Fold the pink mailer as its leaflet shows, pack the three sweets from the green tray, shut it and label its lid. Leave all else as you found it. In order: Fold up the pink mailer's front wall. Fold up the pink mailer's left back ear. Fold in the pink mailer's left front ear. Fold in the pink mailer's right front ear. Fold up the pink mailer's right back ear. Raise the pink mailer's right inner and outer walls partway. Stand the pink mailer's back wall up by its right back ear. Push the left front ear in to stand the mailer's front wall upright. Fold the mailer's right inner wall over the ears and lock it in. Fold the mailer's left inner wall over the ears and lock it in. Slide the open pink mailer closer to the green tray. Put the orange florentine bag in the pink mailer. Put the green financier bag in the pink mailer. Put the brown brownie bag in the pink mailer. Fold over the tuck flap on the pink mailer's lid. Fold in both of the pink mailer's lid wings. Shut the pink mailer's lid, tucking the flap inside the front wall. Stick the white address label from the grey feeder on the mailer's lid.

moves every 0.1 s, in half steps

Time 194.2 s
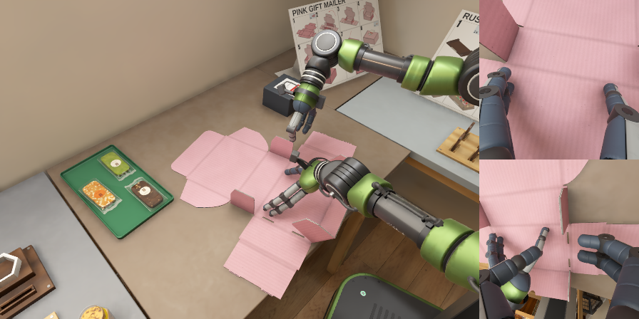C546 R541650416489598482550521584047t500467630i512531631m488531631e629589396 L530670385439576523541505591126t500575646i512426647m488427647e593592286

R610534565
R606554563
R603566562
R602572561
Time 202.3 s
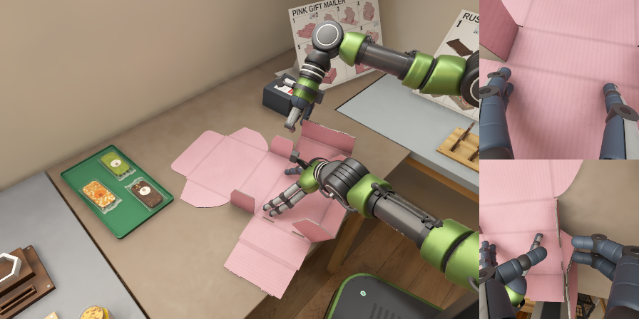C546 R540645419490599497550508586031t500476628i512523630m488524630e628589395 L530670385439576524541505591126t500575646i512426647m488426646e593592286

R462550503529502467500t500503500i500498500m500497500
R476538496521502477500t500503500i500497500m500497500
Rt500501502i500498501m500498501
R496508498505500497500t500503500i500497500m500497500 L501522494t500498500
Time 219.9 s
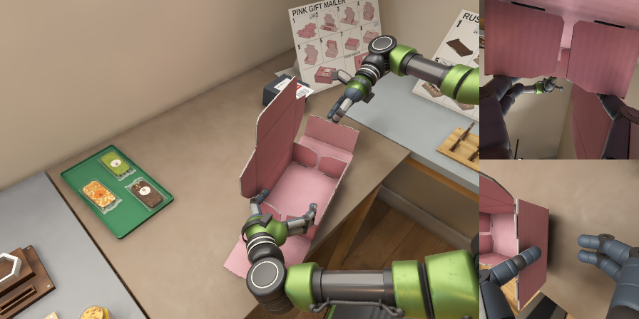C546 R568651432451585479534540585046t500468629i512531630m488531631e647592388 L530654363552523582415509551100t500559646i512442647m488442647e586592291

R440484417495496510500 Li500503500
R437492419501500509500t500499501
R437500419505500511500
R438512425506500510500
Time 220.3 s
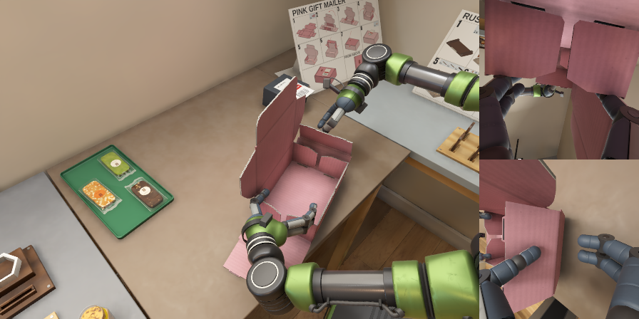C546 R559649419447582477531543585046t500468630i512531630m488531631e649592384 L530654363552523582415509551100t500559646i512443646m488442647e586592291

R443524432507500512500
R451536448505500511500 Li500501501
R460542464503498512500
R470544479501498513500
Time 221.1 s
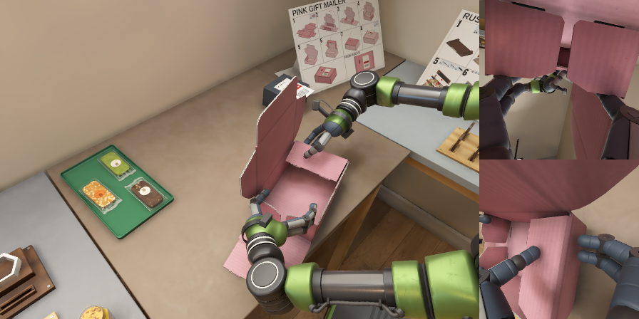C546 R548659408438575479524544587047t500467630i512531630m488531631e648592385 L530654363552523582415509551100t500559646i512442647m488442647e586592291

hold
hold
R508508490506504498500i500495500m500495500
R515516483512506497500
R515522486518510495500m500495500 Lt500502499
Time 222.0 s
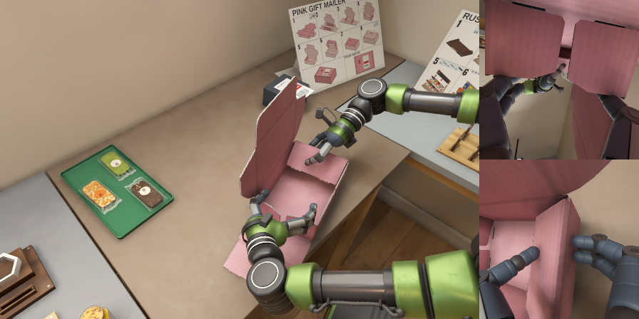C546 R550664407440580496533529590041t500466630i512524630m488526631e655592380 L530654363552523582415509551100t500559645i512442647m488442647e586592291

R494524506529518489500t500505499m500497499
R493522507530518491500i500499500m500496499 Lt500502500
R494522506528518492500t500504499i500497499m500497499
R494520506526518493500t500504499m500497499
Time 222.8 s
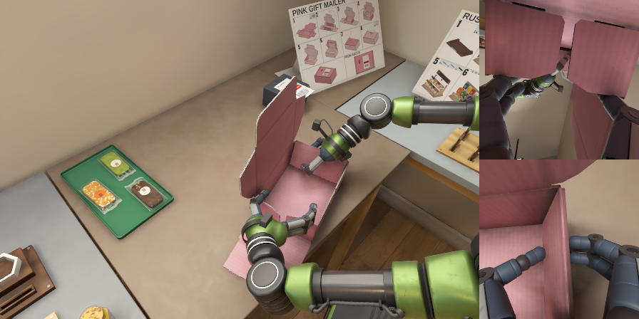C546 R549669409449582527550503587028t500475627i512520629m488519629e660592379 L530654363552523582415509551100t500559645i512442647m488442647e586592291

R503498508491490513500t500505498i500496499m500496499
R502496506490490511500t500507498i500496500m500496500
R500496504489490509500i500496500m500496500 Li500502500
Rt500508497i500496499m500496499
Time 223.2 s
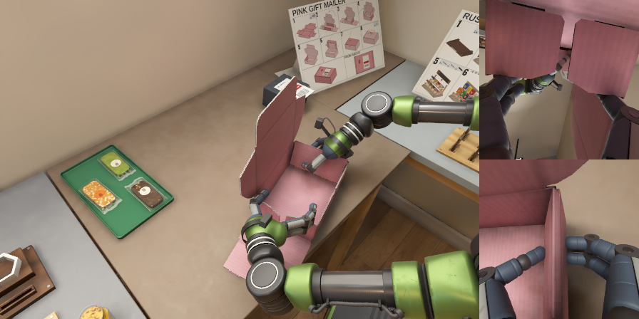C546 R550669410443579520545509589022t500476628i512515629m488515629e659592378 L530654363552523582415509551100t500559645i512441647m488442647e586592291

Rt500509497i500496499m500496499 Lt500502500
Rt500510496i500495499m500495499 Li500502500
Rt500511495i500495498m500495498
Rt500511495i500494498m500494498
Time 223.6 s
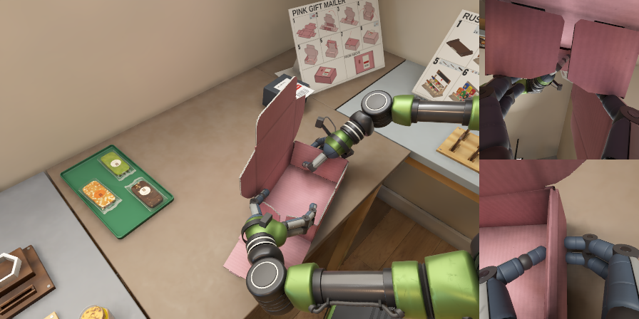C546 R550669410442579518543511589020t500477628i512514629m488514629e659592378 L530654363552523582415509551100t500559645i512442647m488442647e586592291

Rt500512494m500493497
Ri500493497
Rt500512494m500492497
Rt500513494i500492497
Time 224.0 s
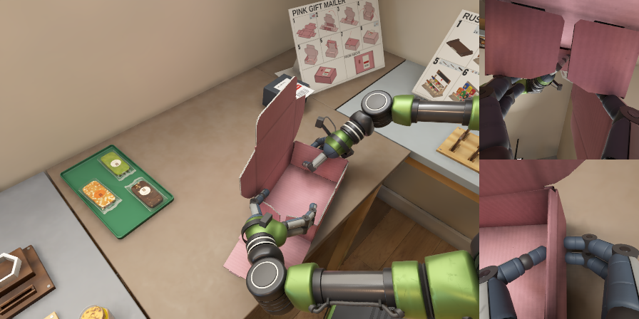C546 R550669410442579519544511589018t500478628i512513629m488513629e659592378 L530654363552523582415509551100t500559645i512442646m488442647e586592291

Rt500513493m500491496
hold
Rt500514492i500491496m500490496
hold
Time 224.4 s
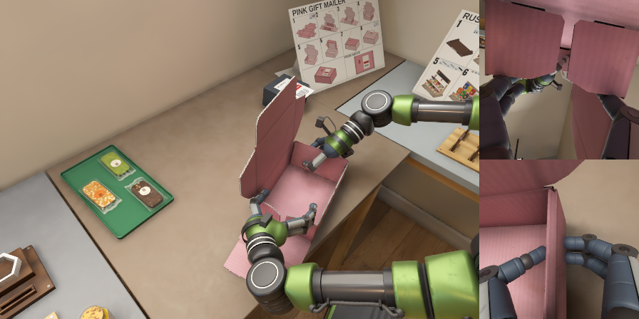C546 R550669410442579519543511589017t500479628i512513629m488513629e659592378 L530654363552523582415509551100t500559645i512442646m488442647e586592291

R498500501497498502500t500515491i500490495m500490495
R498498501495496503500
R497498499493494504500t500516491i500489495m500489495
hold
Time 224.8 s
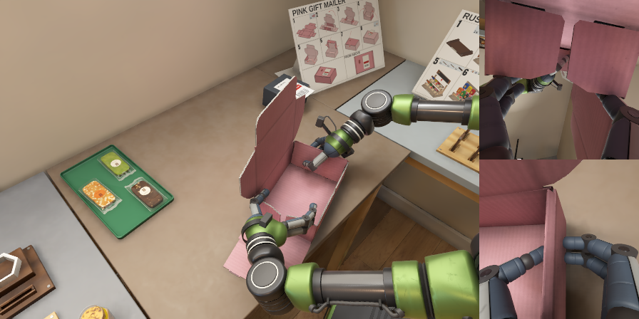C546 R550669410441579517542512590016t500479628i512513629m488513629e659592379 L530654363552523582415509551100t500559645i512442646m488442647e586592291

R497498499
hold
hold
R497504499511510495500 Li500502501
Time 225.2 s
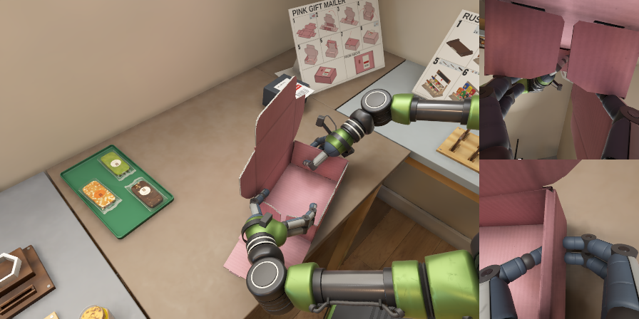C546 R550668410440578515541514590015t500480628i512513629m488513629e658592379 L530654363552523582414509551100t500559645i512442646m488442647e586592291

R499506498522520491500
R499508498528524492500
R499506498527522497500 Lt500502500
R499510498520514502500
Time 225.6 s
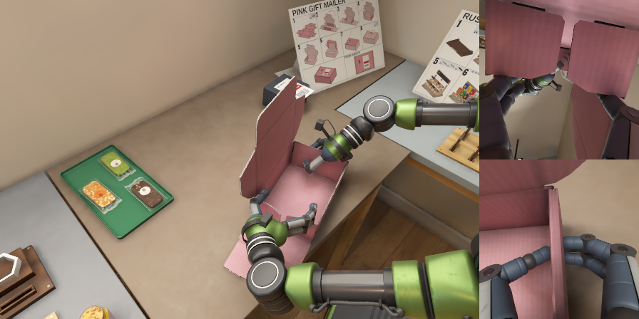C546 R550669411446578532551501586010t500484627i512511629m488511629e662592379 L530654363552523582415509551100t500559646i512442647m488442647e586592291

R497514499513508506500t500512494i500488494m500488495
R496518498i500488494m500488494
R495522496t500508497i500488494m500488495 Lt500501500
R495526496504500502500t500510495i500490495m500489496
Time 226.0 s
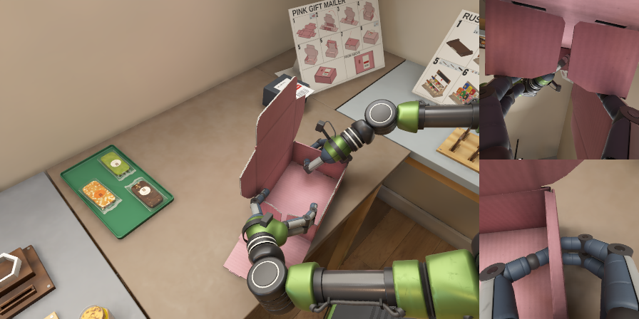C546 R550669412446577536553498584004t500488625i512509629m488509628e662591379 L531654363552523582415509551101t500560646i512442647m488442647e586592291

R495530496503500501500t500510494 Li500501500
R493532497502500499500 Lt500499500
R493534497501502497500m500489495
R493536497
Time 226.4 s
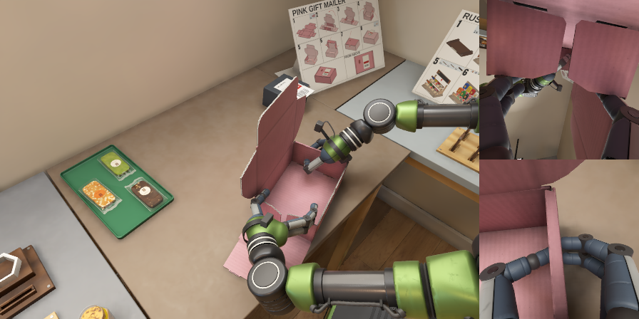C546 R550670412448578535553497585004t500489625i512509629m488509629e661592379 L531654363552523582415509551100t500560645i512443647m488442647e586592291

R493536497
R493536497503500505500 Li500499499
R493534497506500510500
R493532497510500515500
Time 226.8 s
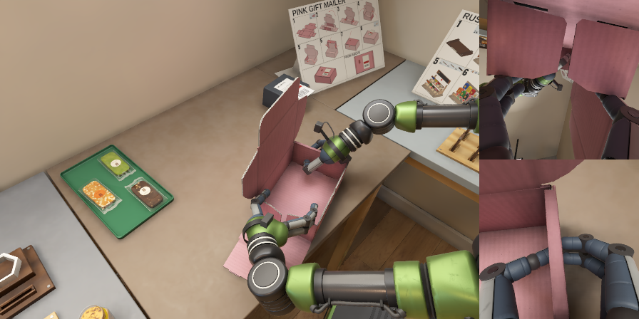C546 R550670412448578535553498585004t500489625i512510629m488510629e661592379 L531654363552523582415510551099t500559645i512443647m488442647e586592291

R493532497511500517500 Li500498500
hold
hold
Li500498500
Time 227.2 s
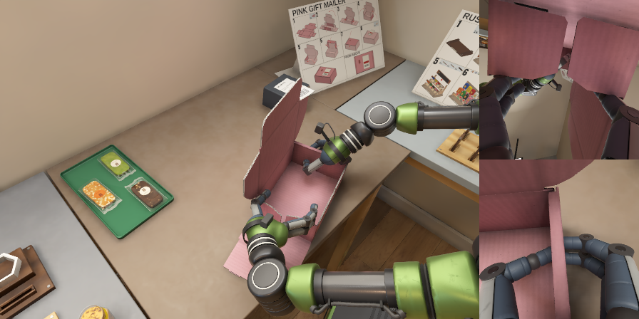C546 R549670412446575537552495586004t500489625i512510629m488510629e661592379 L531654362552523582415510551099t500558646i512442647m488442647e586592291

hold
Lt500502500
hold
R500530496502506511500 L503508501t500505500i500497500m500498500
R498524497503504508500 L503494501
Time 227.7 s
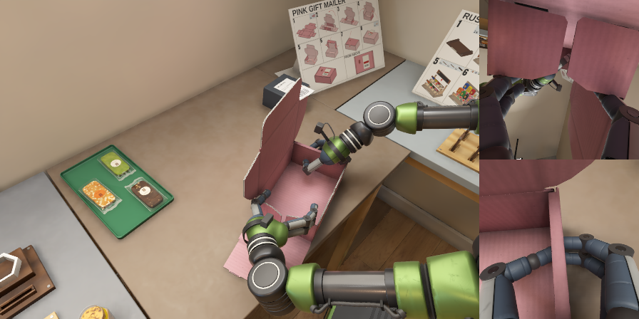C546 R549670412445575537551495586004t500489625i512510629m488510629e661592379 L531654362552523582415510551100t500558646i512441647m488442647e586592291

R499516498502502506500 L498480497497506499500t500505499
R497508499500500504500 L491470489498516511500
R496504498499500506500 L484462482499524524500i500501500
R497504499504496507500 L481462477500530533500t500499500
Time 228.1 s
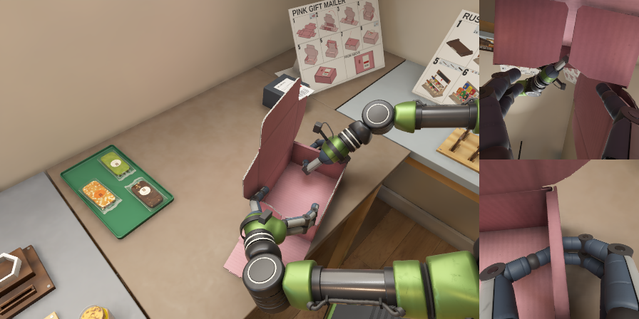C546 R549670412448577536552495585004t500488625i512509629m488509629e661592379 L530651361555526580417508555106t500563645i512439647m488441647e587593291

R497504499 L481462474499532536500t500498500
L482464471499534539500t500498500
L485470476499528532500t500498500
L490480485500518522500
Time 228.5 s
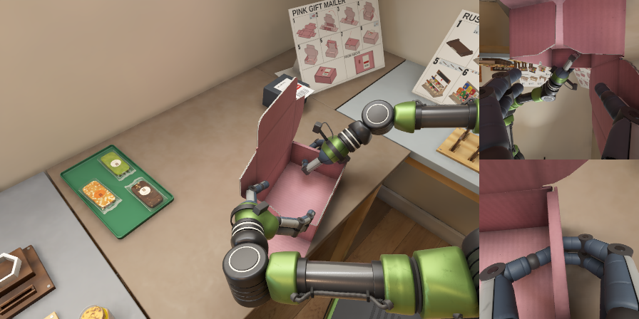C546 R549670412447576536552495586004t500488625i512509629m488509629e661592379 L527645357562540568429491570104t500561645i512440647m488440647e584592291

hold
hold
L502500499t500500501
hold
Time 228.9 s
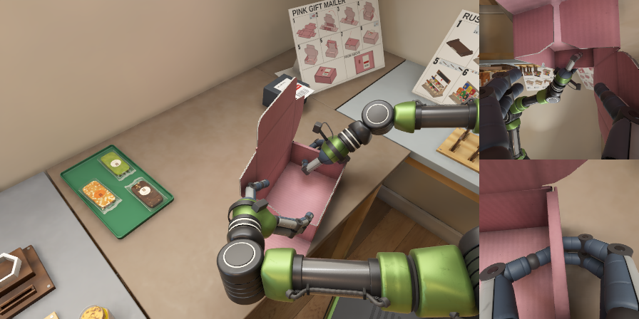C546 R549670412447576536552495586004t500488625i512509629m488509629e661592379 L526644356562543566432488572103t500560645i512440647m488440647e583592291

hold
hold
Lt500500499
hold
hold
Lt500501500
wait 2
L496504490500510512500t500491500i500508500m500508500
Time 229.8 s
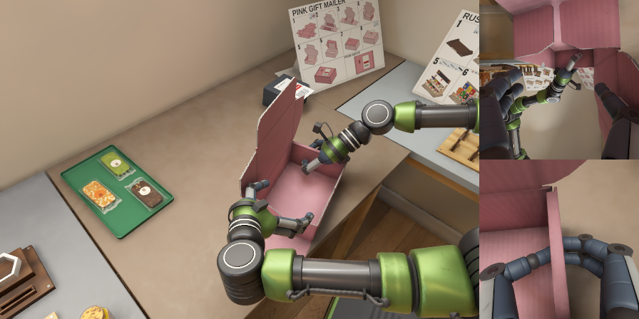C546 R549670412447576536551495586004t500488625i512509629m488509629e661592379 L527644355562543566432488572103t500561645i512440647m488441647e583592291

L491506482499520524500t500488500i500512500m500512500
L486508474498528534500t500488500i500512500m500512500
L485510472497530537500t500488496i500512497m500512496
L483510470497530537500t500488491i500512492m500512491
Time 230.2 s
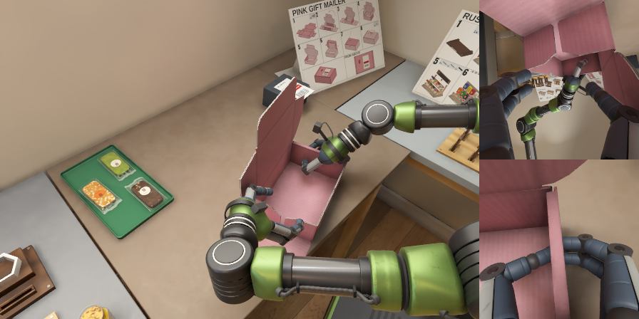C546 R549670412447576536551495586004t500488625i512509629m488509629e661592379 L525645352563553558444479580077t500547645i512453646m488454646e580592292

L483510470499532536500t500487486i500513487m500513486
L483510470499532536500t500491494i500506497m500505498
L486512471499532539500t500491498i500506499m500506499
L485514472499530539500t500497495i500503494m500504495
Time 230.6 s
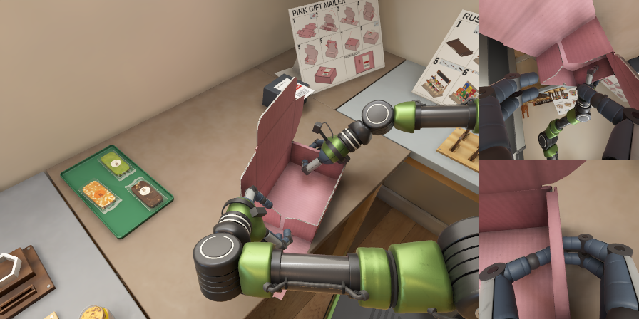C546 R549670412447576536551495586004t500488625i512509629m488509629e661592379 L521648346559567545466469589049t500532635i512466639m488466638e577591292

L486516471499530539500i500502493m500502493
L485520469497530537500i500501493m500501494
L485522469497532537500t500498499i500501500m500500499
L486526471497532537500t500500499i500501499m500501499
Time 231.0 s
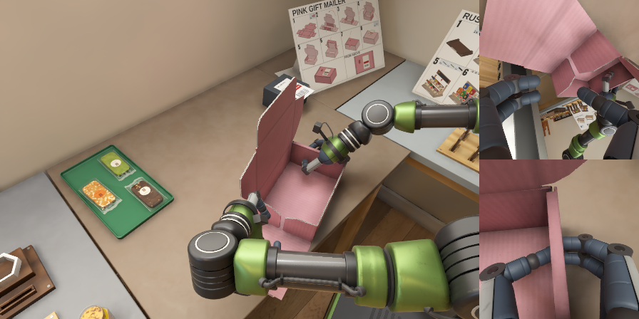C546 R549670412447576536551495586004t500488625i512509629m488509629e661592379 L519651341550579535489466593046t500531630i512469632m488469631e575591292

L486528471499532539500
L486532471499532539500t500501500
L486534471499532539500
L486536471497530537500
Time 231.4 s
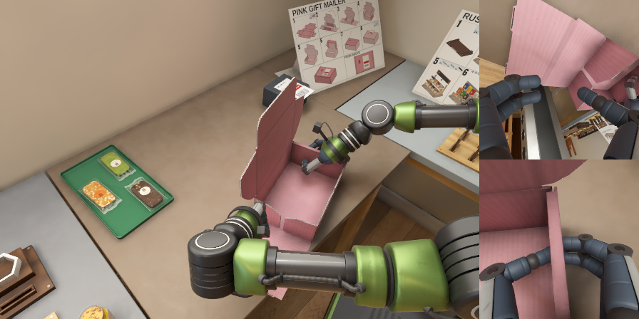C546 R549670412447576536551495586004t500488625i512509629m488509629e661592379 L516657336537589526513467593046t500532629i512469631m488469631e575591292

L486538471497530537500
L488540470497530537500
L488542470499532539500
L488542470500532538500
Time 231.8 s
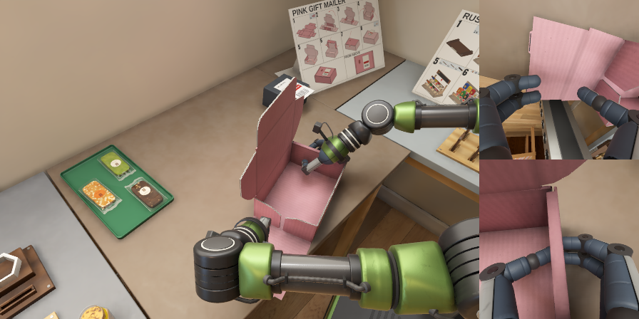C546 R549670412447576536551495586004t500488625i512509629m488509629e661592379 L513664331522595520535473590046t500532630i512469631m488469631e577591292

L487538473499530536500
L492528479500520526500
hold
L500506496499504506500
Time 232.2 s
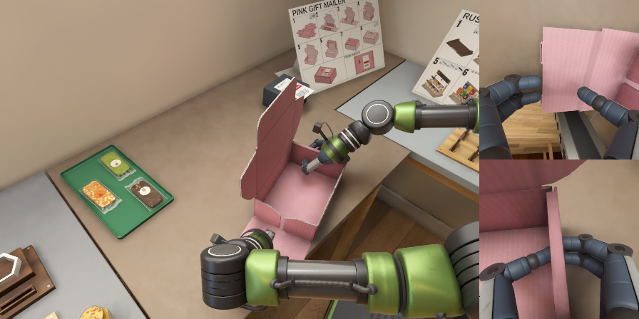C546 R549670412447576536551495586004t500488625i512509629m488509629e661592379 L511668328510598519548479585046t500532630i512469631m488469631e579592292

hold
hold
hold
L503508501
L503520501
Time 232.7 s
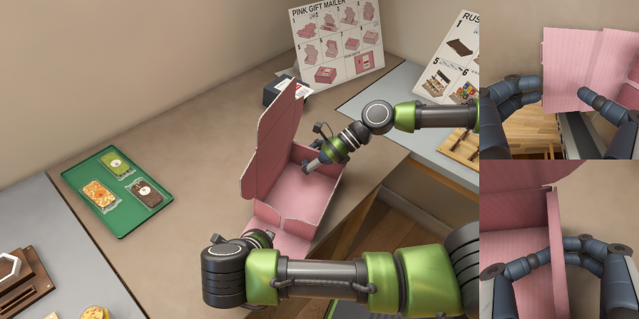C546 R549670412447576536551495586004t500488625i512509629m488509629e661592379 L511668328510598518549479585046t500532630i512469631m488469631e579592292

L504528500
L504530502
L508522509
L512510519
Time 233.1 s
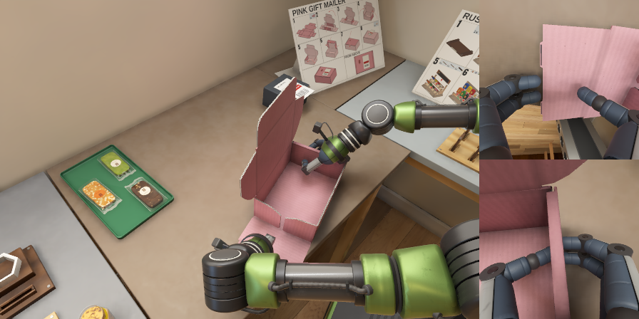C546 R549670412447576536551495586004t500488625i512509629m488509629e661592379 L512672328510598518549479585046t500532630i512469631m488469631e577591292

L511496517
L508486509
L506476506
L507468507i500503499
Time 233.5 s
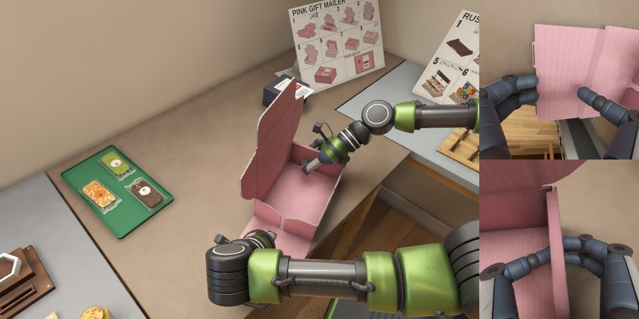C546 R548670412447576536551495586004t500488625i512509629m488509629e661592379 L513672330510598518549480585049t500532630i512466631m488466631e579592292

L509462511i500504499m500504499
L512458516i500505499
L516458521m500506499
L519458526i500507499
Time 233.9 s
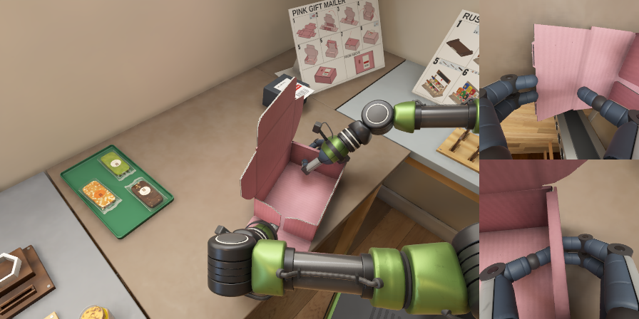C546 R548670412447576536551495586004t500488625i512509629m488509629e661592379 L513666331510598518549480585050t500532630i512465631m488465631e582592292

L522460531i500507498m500507498
L525464536i500508498m500508498
L526470538i500509498
L523478533m500508499
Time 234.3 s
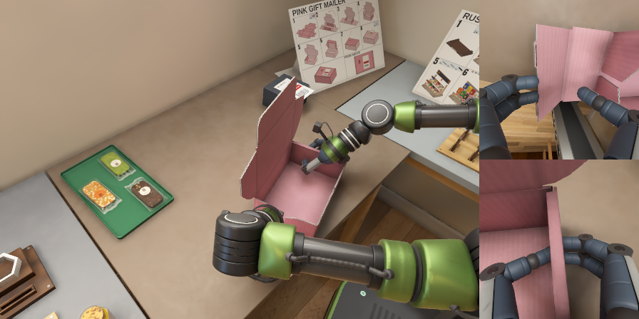C546 R549670412447576536551495586004t500488625i512509629m488509629e661592379 L516659336509598517549481585047t500532630i512468630m488468630e585592291

L504486500
L482496464
L467522440i500501501m500501501
L465546437i500497501m500497501
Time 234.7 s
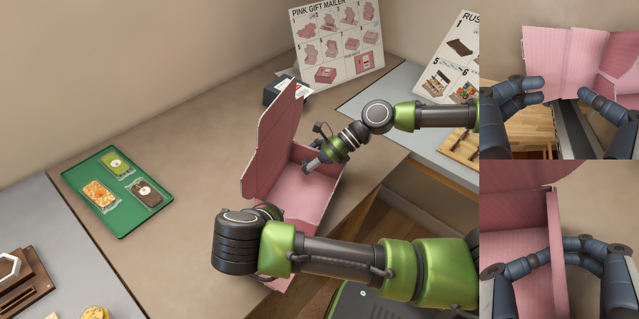C546 R549670412447576536551495586004t500488625i512509629m488509629e661592379 L515658333510598518549480585041t500532630i512474629m488474629e584592291

L476574454i500496501m500496501
L486582474i500496501m500496501
L496568490
L502546499
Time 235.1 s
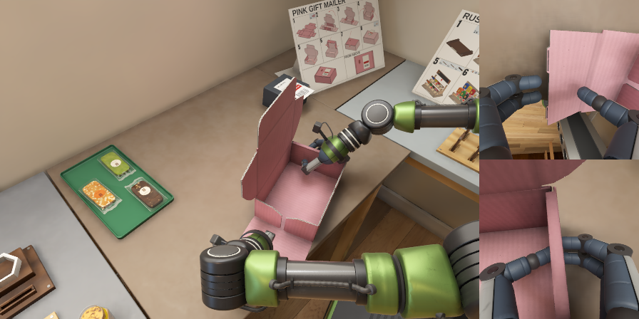C546 R548670412446576536551495586004t500488625i512509629m488509629e661592379 L511670328511598518549479585045t500532630i512470630m488470631e578592292

L504524502
hold
hold
L502500499
hold
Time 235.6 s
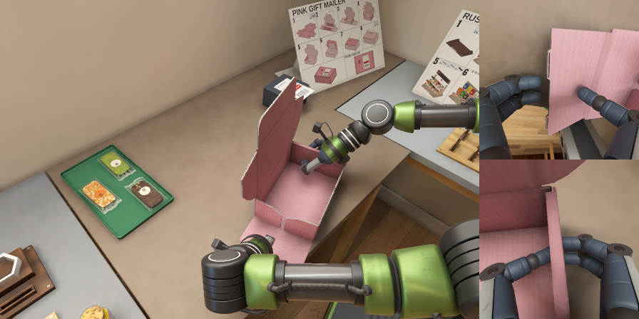C546 R548670412446576536551495586004t500488625i512509629m488509629e661592379 L512673328510598518549479585046t500532630i512469631m488469631e577591292

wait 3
L500498500
hold
hold
L512498511500498500500
L522498524
L529498534
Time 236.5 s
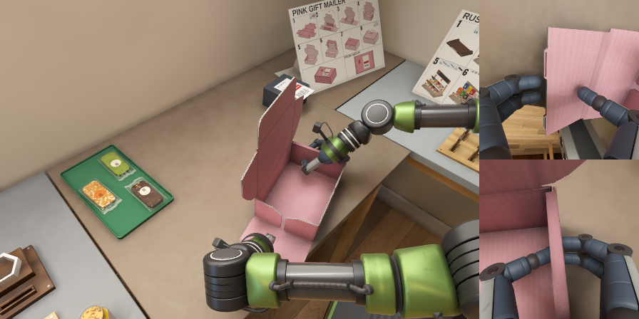C546 R548670412446576536551495586004t500488625i512509629m488509629e661592379 L513673329510598518548479585046t500532630i512469631m488469631e578592292

L528494537
L522478531
L516458525
L518434524502500503500
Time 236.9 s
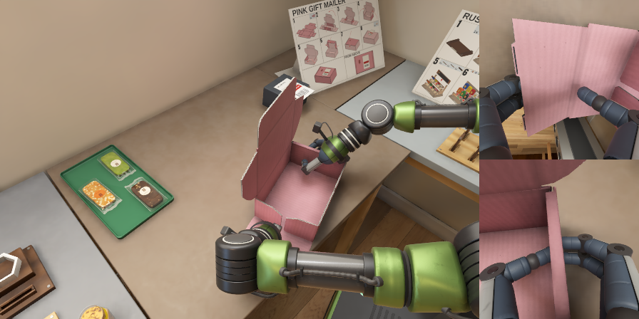C546 R548670412446576536551495586004t500488625i512509629m488509629e661592379 L516671334510598518548480585046t500532630i512469631m488469631e582592292

L523418528504498507500
L529408538507500512500
L537406547509500514500
L545412559511500517500
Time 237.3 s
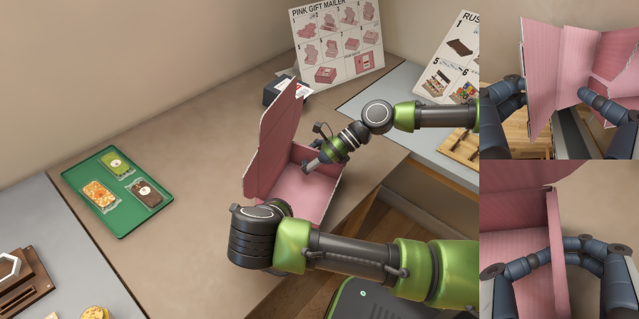C546 R548670412446576536551495586004t500488626i512509629m488508629e661592379 L519658339506598520548480585046t500532630i512469631m488469631e590592290

L552420567512500519500
L559434574512500519500
L563446581511500517500
L564462585510500515500
